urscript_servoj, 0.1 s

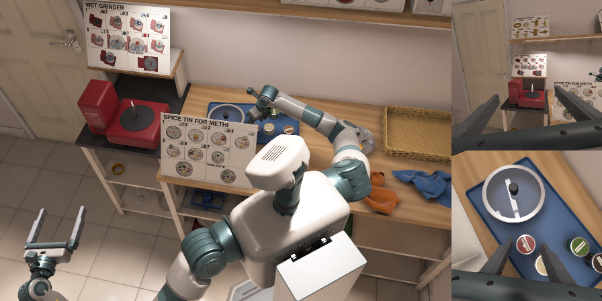R joints 46 36 -45 93 -132 88 24, 705 -268 87, 31 7 -95, 23 -97 0, 64. L joints -17 44 62 111 -67 68 -35, 452 581 403, 87 -48 -7, -47 -87 12, 128. Torso joints 779. Base. Camera -349 321 1526, 55 -22 -81, -45 -89 -6
servoj([0.8107, 0.6274, -0.7784, 1.6294, -2.3102, 1.5398, 0.4249]) # right
rq_move(127) # right
servoj([-0.3035, 0.7712, 1.0881, 1.9366, -1.1635, 1.1941, -0.6156]) # left
rq_move(0) # left
set_torso([0.779])
set_base([0.000, 0.000, 0.0000])

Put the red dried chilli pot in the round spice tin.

servoj([0.8111, 0.6224, -0.7796, 1.6215, -2.3112, 1.5284, 0.4169]) # right
set_base([0.000, 0.000, 0.0004])
